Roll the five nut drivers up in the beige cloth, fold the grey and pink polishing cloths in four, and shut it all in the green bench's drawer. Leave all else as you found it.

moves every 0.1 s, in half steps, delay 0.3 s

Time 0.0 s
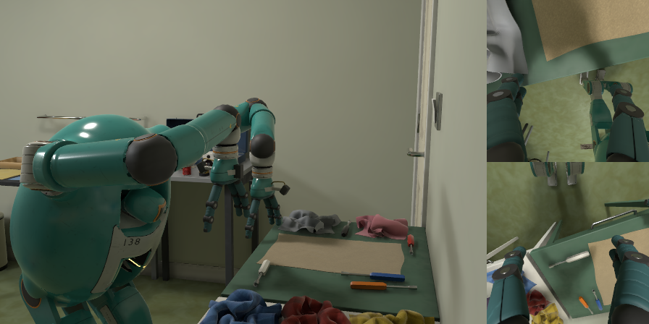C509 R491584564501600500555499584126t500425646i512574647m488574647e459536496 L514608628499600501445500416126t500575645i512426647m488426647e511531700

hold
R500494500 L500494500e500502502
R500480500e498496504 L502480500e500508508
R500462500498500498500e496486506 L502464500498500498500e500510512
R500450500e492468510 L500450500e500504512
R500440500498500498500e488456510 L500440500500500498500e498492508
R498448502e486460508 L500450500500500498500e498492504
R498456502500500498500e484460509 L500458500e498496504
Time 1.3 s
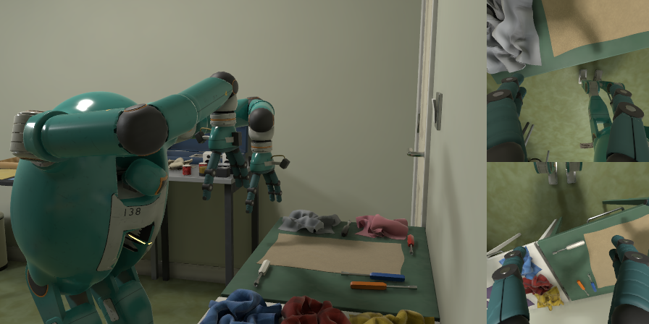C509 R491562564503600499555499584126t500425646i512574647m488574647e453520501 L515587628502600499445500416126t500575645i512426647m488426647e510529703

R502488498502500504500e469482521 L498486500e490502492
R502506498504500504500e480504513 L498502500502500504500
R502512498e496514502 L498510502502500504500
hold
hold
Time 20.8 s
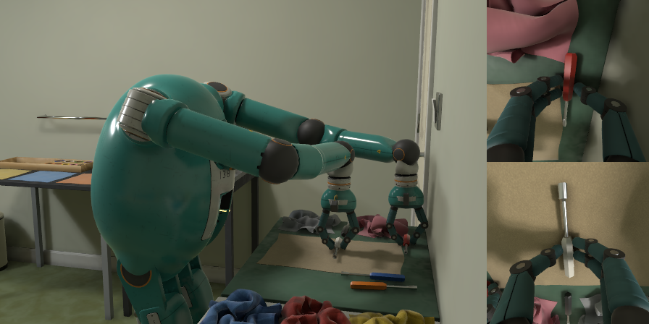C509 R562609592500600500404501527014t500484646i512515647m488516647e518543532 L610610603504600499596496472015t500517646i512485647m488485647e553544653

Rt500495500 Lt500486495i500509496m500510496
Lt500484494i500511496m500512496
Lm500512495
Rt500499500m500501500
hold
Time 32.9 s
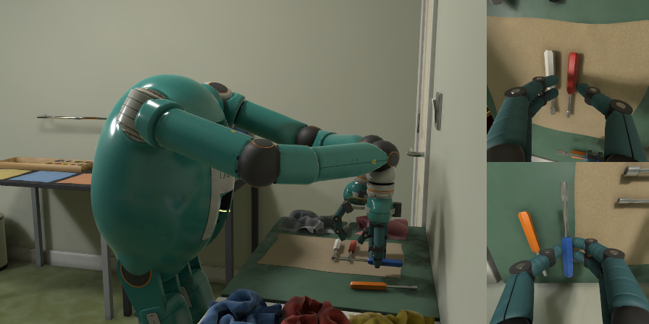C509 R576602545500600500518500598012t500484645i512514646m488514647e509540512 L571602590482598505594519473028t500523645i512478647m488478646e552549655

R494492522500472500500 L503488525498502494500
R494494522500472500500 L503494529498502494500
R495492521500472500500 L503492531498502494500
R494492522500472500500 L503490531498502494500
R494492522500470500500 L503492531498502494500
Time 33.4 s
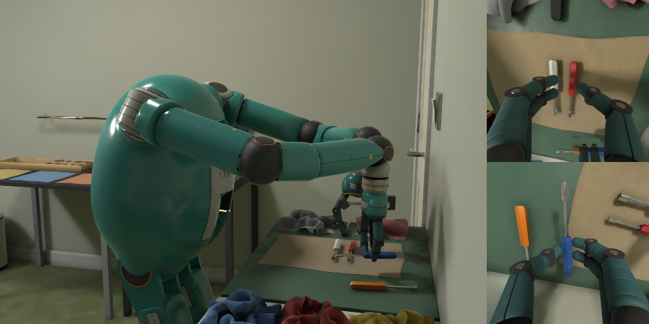C509 R575600550500600500495500600012t500484645i512514646m488514647e509540513 L572599595486599504595515471028t500523645i512478647m488478646e554546661

R494494522500470500500 L503492531498502494500
R493496526500472500500 L503492529500500494500
R495498530500472500500 L503492529500500494500
R493500533500472500500 L503496531498502494500
R494502534500472500500 L504498533
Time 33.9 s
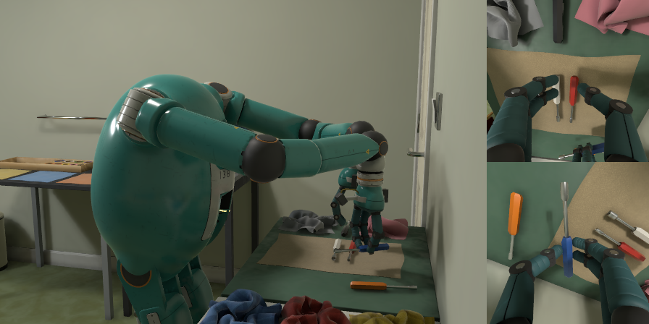C509 R573598557500600500466500594012t500484645i512514646m488514647e511539515 L573596605493600502595508470028t500523645i512478647m488478646e555546674

R494502534500472500500 L503500531499502498500
R494500534500472500500 L503500531
R494502534500472500500 L503502531499500498500
R494502534500472500500 L503502531499500498500
R494500534501472502500 L503502531499500498500
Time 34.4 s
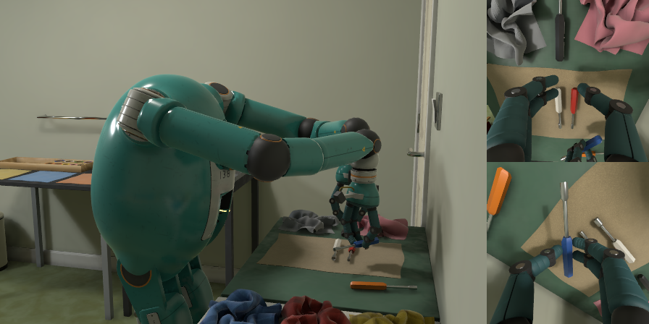C509 R571599566500600500444500583012t500484645i512514646m488514647e513539518 L574596612496600501595504468028t500523645i512478647m488478646e555546681

R494500534501470502500 L503502531
R493502533500472500500 L503502531499502498500
R494502534500472500500e510494515 L503502531
R494500534500472500500e510492515 L502504532499500498500
R494500534502472499500 L502504532499500498500
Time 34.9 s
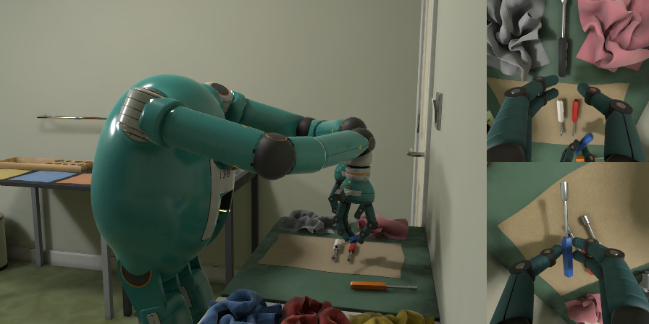C509 R569599576499600500422499563012t500484645i512514646m488514647e516539524 L575596621498600500595502468028t500523645i512478647m488478646e553546691

R495502530502474499500 L505502528
R496502527500476500500 L502506523
R496504527500478500500 L501508519501500497500
R496506527500482500500 L502508516
R494512524500484500500 L501510514
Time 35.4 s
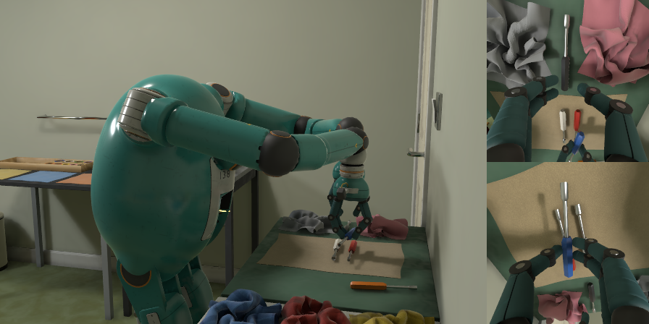C509 R568599584500600500410500544012t500484645i512514646m488514647e518538527 L576597629499600500595501467028t500523645i512478647m488478646e552546698

R495518521500486500500 L501512513
R496524512500490500500t500511496i500490496 L501512508
R498522507 L501510504
R499514503 L501506502
hold
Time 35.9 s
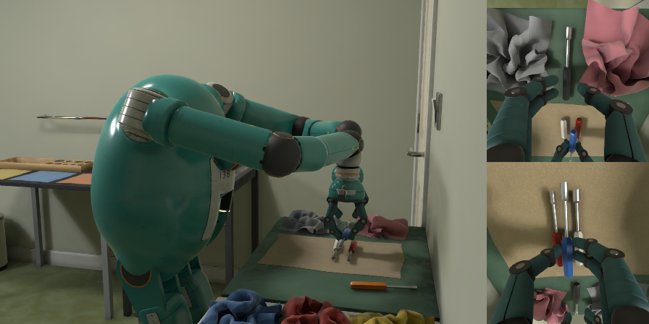C509 R566603590499600500404500528012t500484645i512514646m488514647e520540532 L576600633500600500595500467028t500523645i512478647m488478646e550547702

hold
hold
L498504501t500499500i500502500m500501500
R500502500 L498510501t500494499i500505499m500504499
L498514501t500498500i500502500m500501500
R500502500 L498516501498500501500i500499500
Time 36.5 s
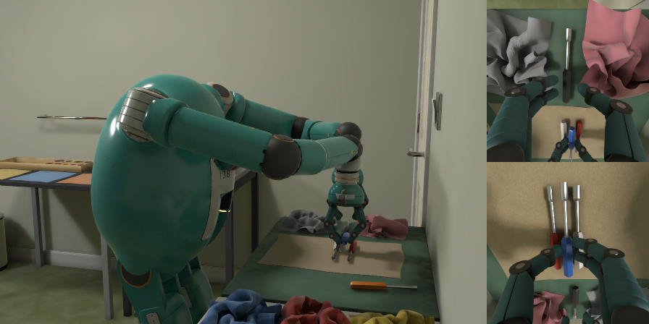C509 R566605591500600500404500528012t500484645i512514646m488514647e519541533 L576601633500600500595500467028t500523645i512478647m488478646e549547702

R500502500 L499518503t500502501
R500504500 L499518503
R500504500 L498518501500498500500
L498518501
R500502500 L498516501
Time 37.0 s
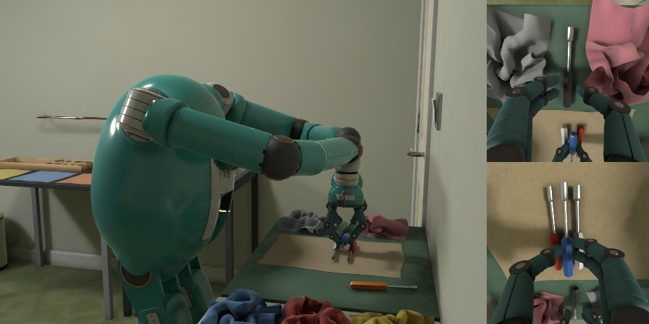C509 R566606591499600500404500528012t500484645i512514646m488514647e519542533 L575605634500600500595500467025t500522646i512479647m488479646e548549703

L498512501
L500506500
hold
hold
hold
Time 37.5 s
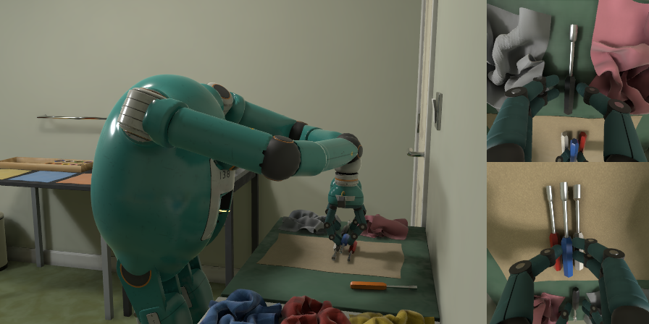C509 R566606591500600500404500528012t500484645i512514646m488514647e519542533 L575609634500600500595500468026t500522646i512479647m488479646e548551703

L500502500
L502504499
L502506499
L500506500
L500506500
L501506502
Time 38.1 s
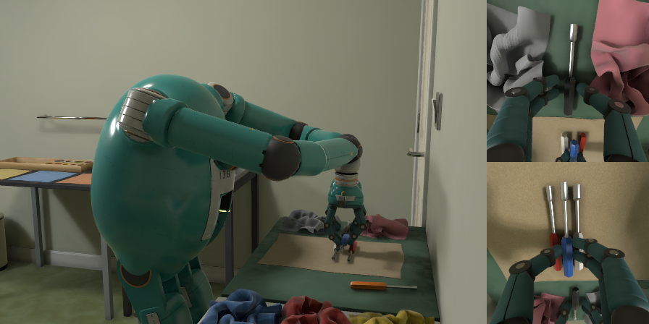C509 R566606591500600500404500528012t500484645i512514646m488514647e519542533 L575610634500600500595500468026t500522646i512479647m488479646e548551703

R500500500 L500500500
hold
hold
hold
hold
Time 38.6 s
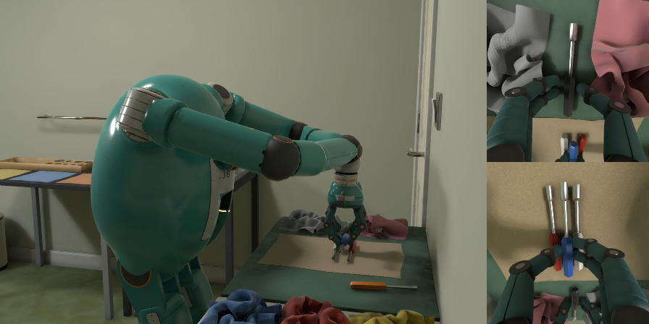C509 R566606591500600500404500528012t500484645i512514646m488514647e519542533 L575610634500600500595500468026t500522646i512479646m488479646e548551703

Li500500501
Rt500506498i500495498m500494498 Lt500494500i500505500m500504500
Rt500501500i500499500m500499500
Rt500499500i500501500m500501500 Lt500494500i500506500m500504500
Rt500498500i500503500m500503500 Lt500494500i500505500m500504500
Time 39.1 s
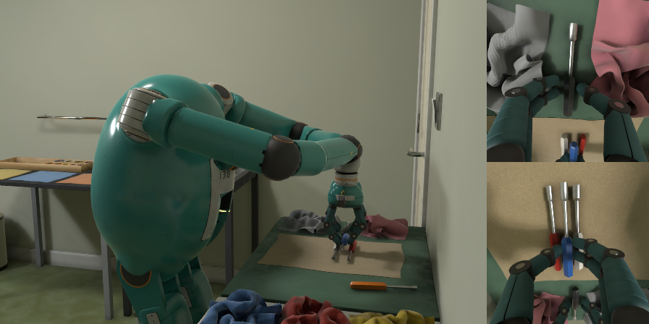C509 R566606591500600500404500528012t500484645i512514646m488514647e519542533 L575610634500600500595500468026t500522646i512479647m488479646e548551703

Rt500496500i500504500m500504500 Lt500494500i500505500m500504500
Rt500495500i500505500m500506500 Lt500500499i500500499m500505500
Rt500495500 Lt500494498i500505499m500504499
Rt500495500 L501502502501500502500t500488495i500509497m500508497
Rm500503500 Lt500483494i500513496m500511496
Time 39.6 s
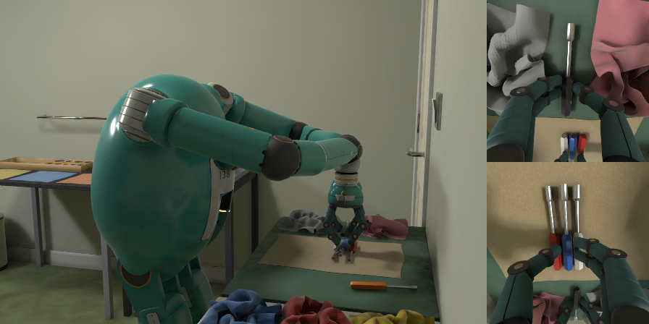C509 R566606591500600500404500528019t500481645i512517646m488517647e519542533 L575610634500600500595500468015t500515647i512484647m488484647e548551703

Ri500501500
Lt500485494
hold
hold
hold
